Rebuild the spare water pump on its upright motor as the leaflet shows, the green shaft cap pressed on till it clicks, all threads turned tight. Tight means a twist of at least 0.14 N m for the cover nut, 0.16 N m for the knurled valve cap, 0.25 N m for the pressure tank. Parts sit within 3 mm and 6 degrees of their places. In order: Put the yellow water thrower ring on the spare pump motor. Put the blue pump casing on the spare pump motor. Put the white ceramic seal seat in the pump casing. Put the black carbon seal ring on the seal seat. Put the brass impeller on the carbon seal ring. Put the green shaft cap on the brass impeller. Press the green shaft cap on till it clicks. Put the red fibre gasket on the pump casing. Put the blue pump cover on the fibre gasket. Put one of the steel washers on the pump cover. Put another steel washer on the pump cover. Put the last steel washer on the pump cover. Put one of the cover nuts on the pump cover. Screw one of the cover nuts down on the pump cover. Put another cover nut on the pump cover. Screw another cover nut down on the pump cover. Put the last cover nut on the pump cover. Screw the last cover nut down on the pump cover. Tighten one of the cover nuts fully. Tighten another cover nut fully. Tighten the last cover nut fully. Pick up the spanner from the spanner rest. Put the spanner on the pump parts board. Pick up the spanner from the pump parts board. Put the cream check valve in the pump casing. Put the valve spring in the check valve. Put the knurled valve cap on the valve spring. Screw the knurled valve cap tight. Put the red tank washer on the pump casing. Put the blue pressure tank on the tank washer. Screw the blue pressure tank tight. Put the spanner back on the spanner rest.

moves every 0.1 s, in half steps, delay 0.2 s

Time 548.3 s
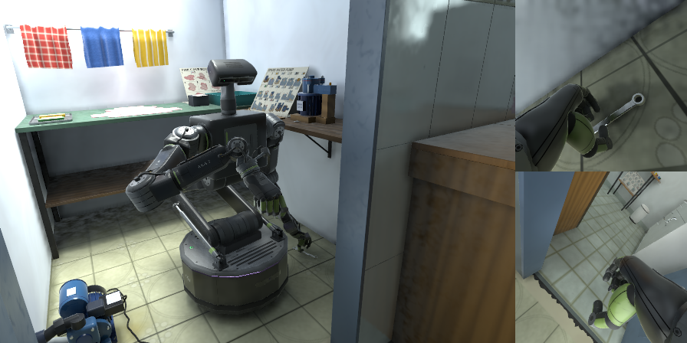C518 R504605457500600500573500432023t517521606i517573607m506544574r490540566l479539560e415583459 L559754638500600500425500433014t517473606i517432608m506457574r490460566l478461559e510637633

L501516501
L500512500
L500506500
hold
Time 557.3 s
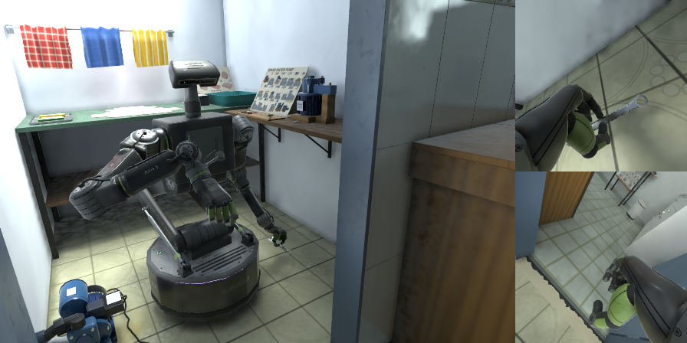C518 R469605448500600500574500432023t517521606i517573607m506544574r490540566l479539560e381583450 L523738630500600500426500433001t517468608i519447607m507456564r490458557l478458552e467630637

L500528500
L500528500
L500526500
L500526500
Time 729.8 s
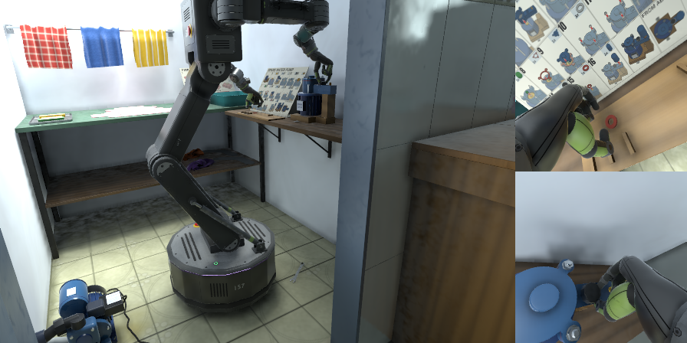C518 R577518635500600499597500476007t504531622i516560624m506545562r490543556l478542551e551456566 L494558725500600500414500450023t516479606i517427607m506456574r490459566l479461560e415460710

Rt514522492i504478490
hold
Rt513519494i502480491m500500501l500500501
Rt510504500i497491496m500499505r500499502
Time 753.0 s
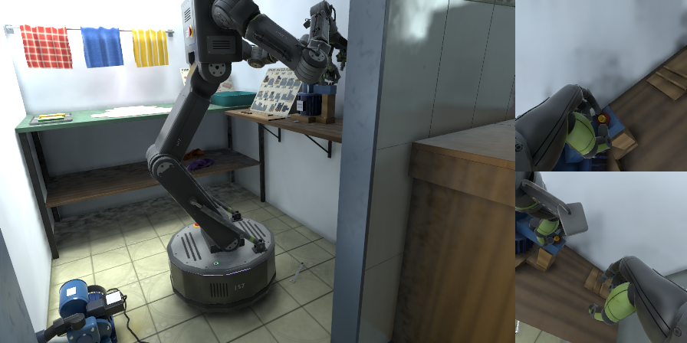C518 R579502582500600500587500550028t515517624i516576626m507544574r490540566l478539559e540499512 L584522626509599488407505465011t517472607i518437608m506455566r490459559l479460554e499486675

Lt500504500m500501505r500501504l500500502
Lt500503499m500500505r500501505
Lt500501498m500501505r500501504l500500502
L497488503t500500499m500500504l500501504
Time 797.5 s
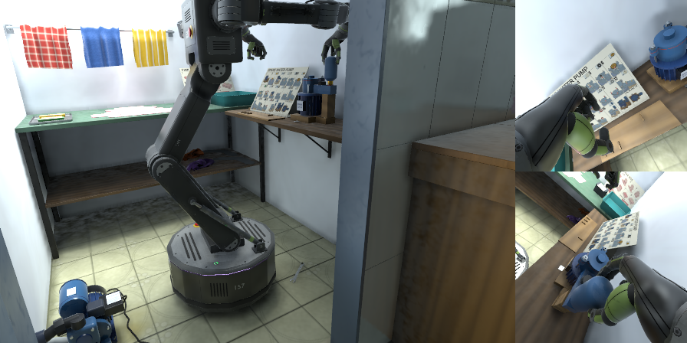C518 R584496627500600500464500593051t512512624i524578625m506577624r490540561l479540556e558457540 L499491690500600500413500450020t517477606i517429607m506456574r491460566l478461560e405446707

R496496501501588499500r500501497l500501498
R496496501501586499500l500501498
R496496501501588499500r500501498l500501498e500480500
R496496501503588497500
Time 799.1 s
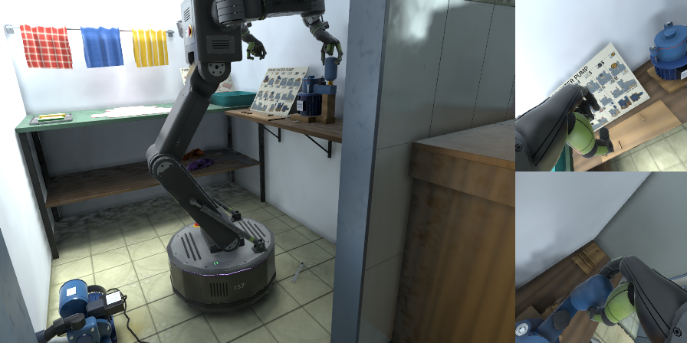C518 R583497625499600500557501418050t515514624i524580625m506578625r490543555l478542551e546445575 L499491690500600500414500450020t517477606i517429607m506456574r491460566l478461560e405446707

R497492497502520496500
R499492496t499517498i499488499m500491498
hold
Rt499513498i499492499m500493498
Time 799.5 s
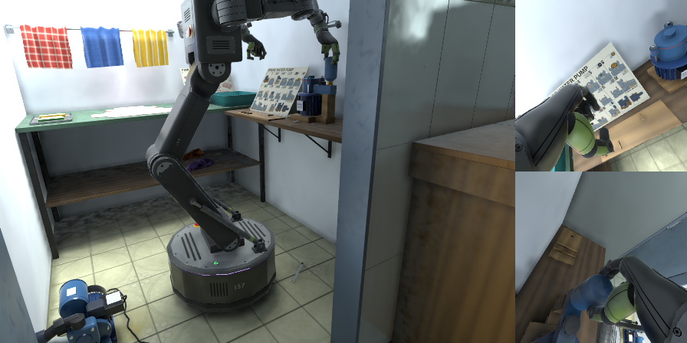C518 R582497626499600500529500404050t517514624i524580625m506578625r490543555l478542551e542444582 L499491690500600500413500450020t517477606i517429607m506456574r491460566l478461560e405446707

R499492499500502497500t500505500i500498500m500498500
R499494499499498499500t501499500i500502500m500501500
R500494497500470500500t501497500i500503500m500503500
R502496496500438500500t501495500i500505500m500505500
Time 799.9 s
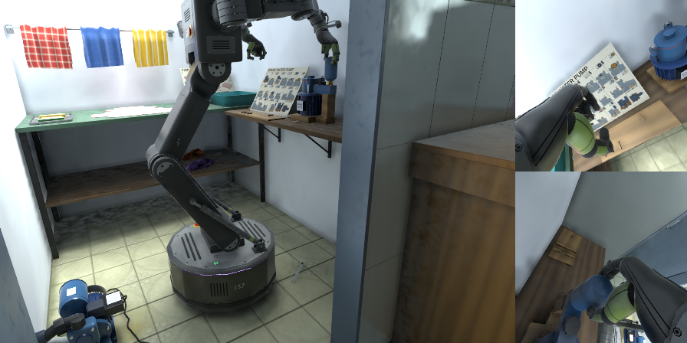C518 R583496626500600500528500404052t516513625i524581626m506579625r490543555l478542551e541444582 L499491690500600500413500450020t517477606i517429607m506456574r491460566l478461560e405446707

R503496495500418500500t499492500i500508500m500508500r500498504l501498504
R503500495500406500500i500505500l500499503
R503498497500396500500r500498507l501498506
R501498499499392501500t499499500i500499500m500501500l500499503e536498406
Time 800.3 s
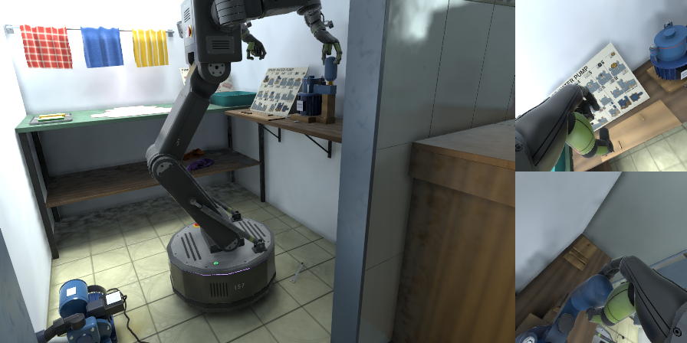C518 R583496626500600500569500428065t516507625i524588626m506586625r490542557l478541553e550438567 L499491690500600500414500450020t517477606i517429607m506456574r491460566l478461560e405446707

R501498499499392501500r500500502l500500503
R501500499500392500500r500500502l500500502
R500500500501392501500r500500502e518510412
R499500501500392503500
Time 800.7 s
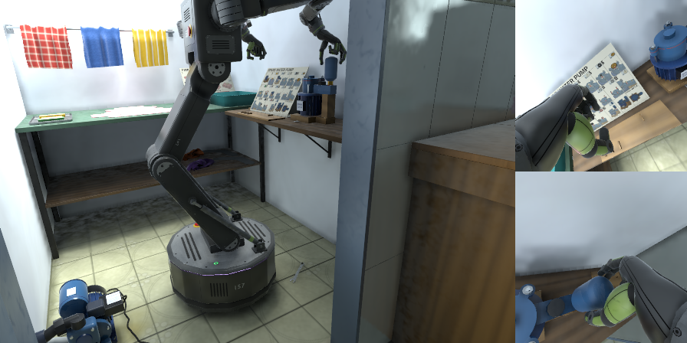C518 R584496626500600499600500499069t515505625i524589626m506588625r490541562l478540557e556438547 L499491690500600500413500450020t517477606i517429607m506456574r491460566l478461560e405446707

R499500501501396501500r500500502l500500501e507518430
R500500500501406501500
R500498500500414500500r500499501
R499498501501418501500
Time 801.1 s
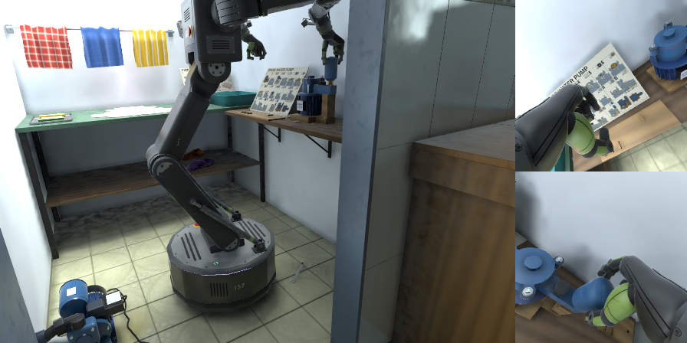C518 R584496627500600500571500570069t515505625i524588626m506588625r490541565l478540559e558442532 L499491690500600500413500450020t517477606i517429607m506456574r491460566l478461560e405446707

R499500501501420501500l501499501
R499500499500420500500
R497498500500414500500e500558543
R494498500499408501500t500501500i500499500m500498500e498558569
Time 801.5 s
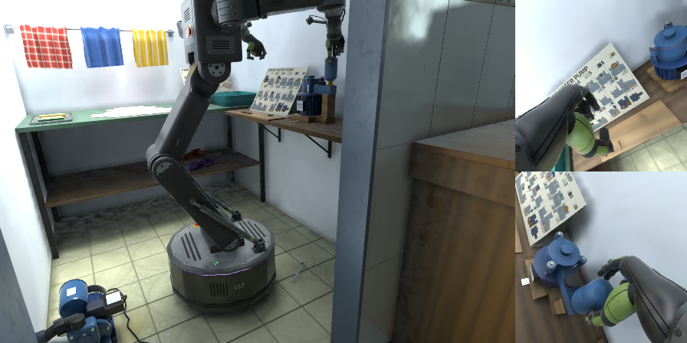C518 R584496627500600500519500598069t515505625i524588626m506588625r490540566l479539559e559449532 L499491690500600500413500450020t517477606i517429607m506456574r491460566l478461560e405446707

R493502498499406501500t500506500i500489500m500489500
R496498498500410500500i500498500m500497500l500500499
R496498498500422500500t500518499i499494500m500494499r500501498l500500498
R496496498500452500500t501530496i499492499m500492498r500500497l501500497
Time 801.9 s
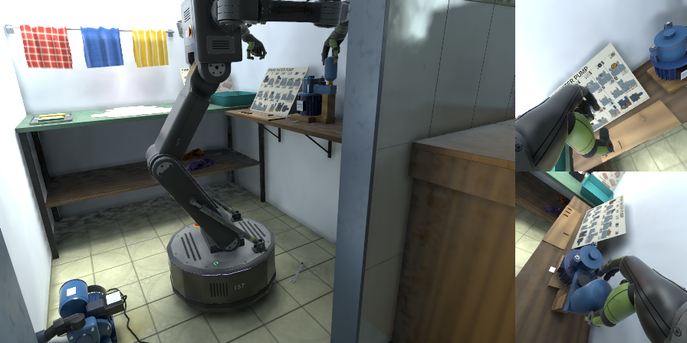C518 R583496627499600500448500585061t516506625i524582626m506581625r490540566l479539560e557457548 L499491690500600500413500450020t517477606i517429607m506456574r491460566l478461560e405446707

R497496500499492499500t501536494i499487499m500487497
R496496501500540497500t501537492i499485497m500487497r500500497l501501497
R496496504500574497500t501538490i499484497m499485497r500500497e518510412
R496496504501590499500t502536491i499486497m499486497l500500498
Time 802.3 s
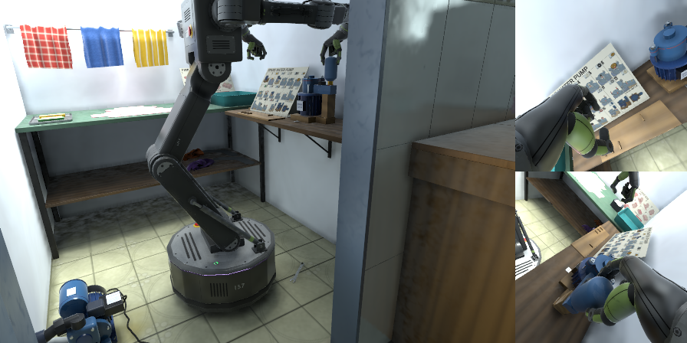C518 R584496627499600500436500577051t517511625i523578625m506577624r491540563l479539557e557457551 L499491690500600500413500450020t517477606i517429607m506456574r491460566l478461560e405446707

R497496503501594499500t503533493i499488498m500488498r499500497l500500498
R497496503501594499500t503529494i499490498m500491498l500500498
R497496503501590499500t503522497i499493500m500493499r500501497l500501498e502466458
R497496503501586499500t503516498i499497500m500496500l500501498
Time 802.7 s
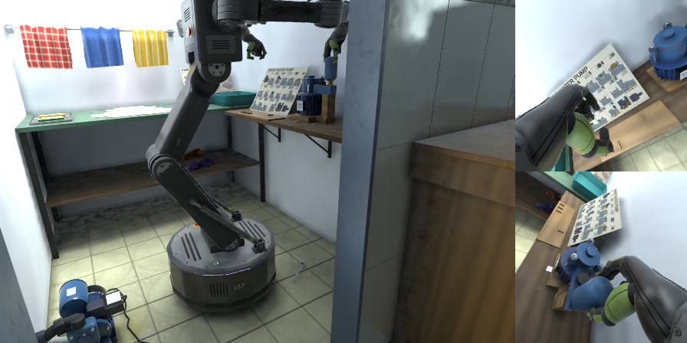C518 R584496627500600499495501600050t515512625i524577625m506576624r490540560l479539554e559456534 L499490690500600500414500450020t517477606i517429607m506456574r491460566l478461560e405446707

R499496501501586499500t503512499i499499500m500498500r500501498e500478497
R497496500501588499500t503509500i499499500m500499500r499501499l500501499
R497496500501592499500t503510499r499502500
R497496500500600497500t504514498i500496499m500495499
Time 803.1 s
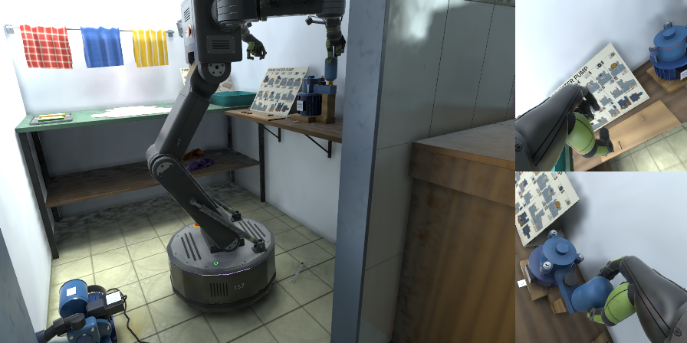C518 R584496626499600500555501583052t515511625i523578625m506577625r490541557l479541552e559451532 L499491690500600500414500450020t517477606i517429607m506456574r491460566l478461560e405446707

R496496498502608496500t504521497i500492499m500492498r500501500e494480575
R496496498502610496500t504526495i499488498m500489497
R496494498500610497500t504525496r500500499
R496494498500610497500t505524496m500488497e474494603
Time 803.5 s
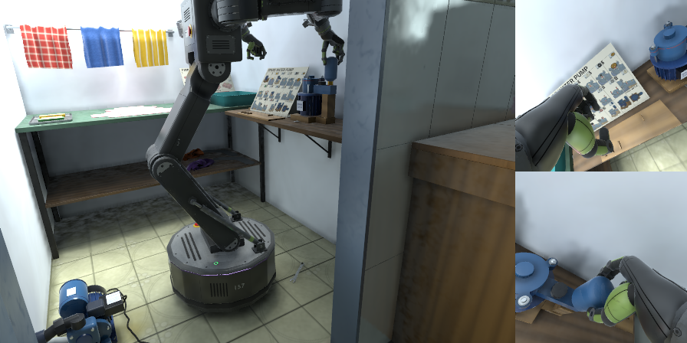C518 R584497626499600500597501524051t515513624i524579625m506578625r490543557l478541552e558448545 L499491690500600500414500450020t517477606i517429607m506456574r491460566l478461560e405446707

R495496497500610497500t506522496r500501499e466476603
R493494495500612497500t509520497i498489498m500488497e456466604
R492492494500608497500t512518498i497491499m500490498e452482599
R495492497502598496500t514516498i497491499e451504589
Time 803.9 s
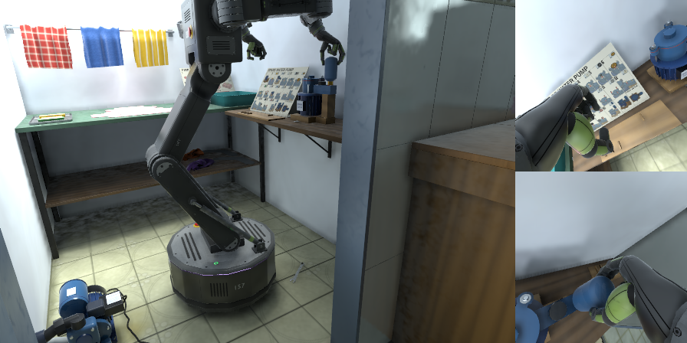C518 R583497626499600500585501448050t510514624i525579625m506579625r490543556l478541551e551444565 L499491691500600500414500450020t517477606i517429607m506456574r491460566l478461560e405446707

R497494500500588497500t513513499i498492499m499493499e443500589
R499494501500560497500t511511499l500501499
R504492502500528494500t510509499i498493499m499496499
Rt508508499m500496499
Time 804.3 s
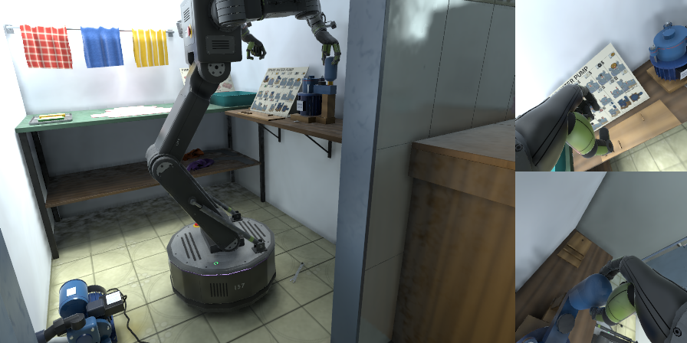C518 R581497625498600499535500406047t511516624i523581625m506576625r490543556l478541551e542444581 L498490690500600500413500450020t517477606i517429607m506456574r491460566l478461560e405446707

Rt507509499i498489499
Rt507509499i499490499
Rt503504500i500496500m500498500
Rt500499500i500501500m500501500
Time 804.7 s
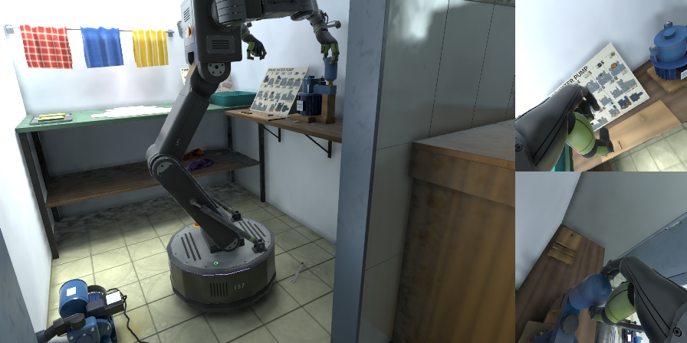C518 R582496626498600500530500405049t514515624i523581625m505577625r490543556l478542551e541444582 L499491690500600500413500450020t517477606i517429607m506456574r491460566l478461560e406446707

Rt500497500i500503500m500503500
Rt500495500i500505500m500505500
Rt501490500i500509500m500511500r500498503l500498503
Rt501492500i500507500m501511500r500499503l500499503
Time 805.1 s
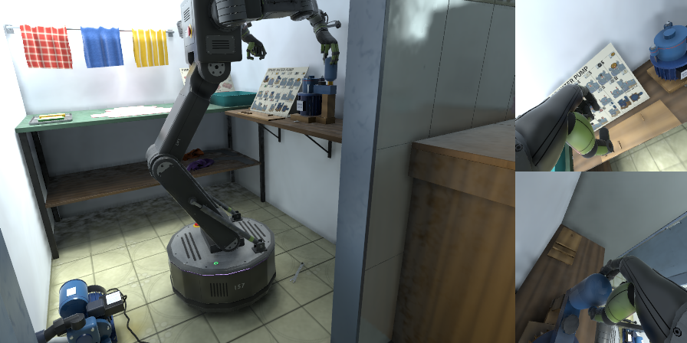C518 R582496626499600500529500404053t513513624i523584625m505579625r490543556l478542551e541444582 L499491690500600500413500450020t517477606i517429607m506456574r491460566l478461560e406446707

Rt501495500i500501500m501506500r500498506l501498506
R499498496501500499500t501499500m501501500l501499503
hold
Rr500500502l500500502
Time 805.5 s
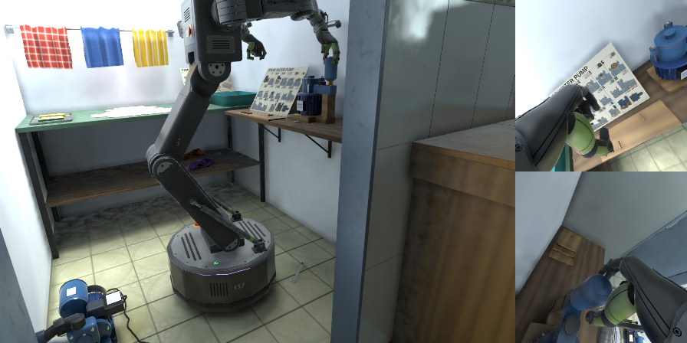C518 R582496626500600500529500404070t514505624i523590625m506590625r490541561l478540555e541444582 L499491690500600500414500450020t517477606i517429607m506456574r491460566l478461560e405446707

Rr500500502
Rr500500502
Rr500500502l500500502
hold
R499498496
Rr500499501
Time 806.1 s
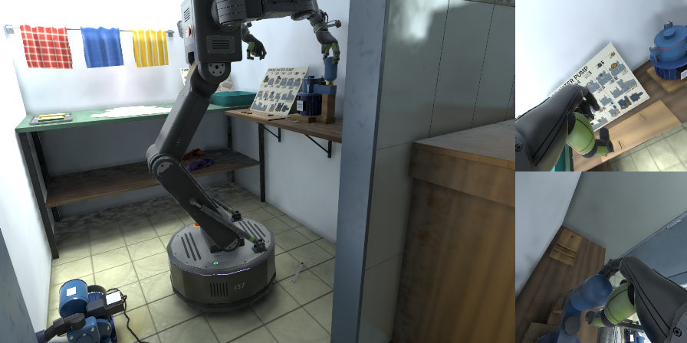C518 R582496626500600500529500404069t515505624i523588625m506589625r490541565l478540559e542444582 L499491690500600500413500450020t517477606i517429607m506456574r491460566l478461560e405446707

Rl501499501
R497498494
hold
R499498496
R499498496500488500500
R499500496499456501500
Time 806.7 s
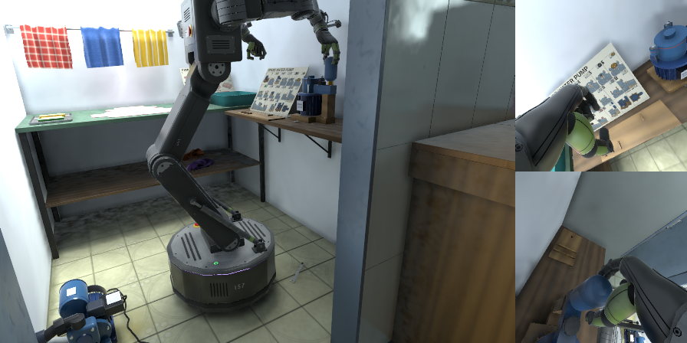C518 R583496626500600500529500404069t515505624i523588625m506589625r490540566l479539560e542444581 L499491690500600500413500450020t517477606i517429607m506456574r491460566l478461560e405446707

R499498496500430500500
R502498496500414500500e541486426
R502498496500402500500
R501498499500394500500
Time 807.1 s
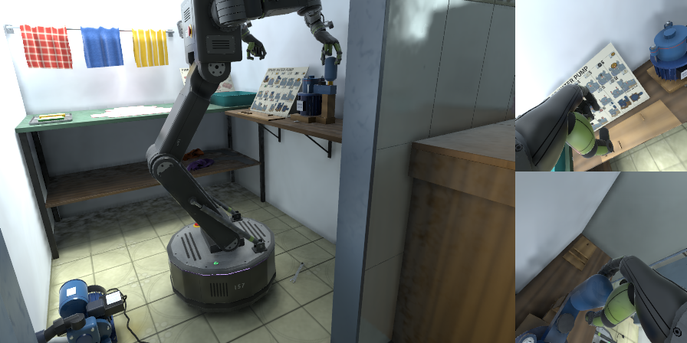C518 R583496625500600500568500427068t515505624i523588625m506589625r490540566l479539560e549440570 L499491690500600500413500450020t517477606i517429607m506456574r491460566l478461560e405446707

R501496499500390500500
R500498500499390501500
R500500500499392501500
R500498500500420500500
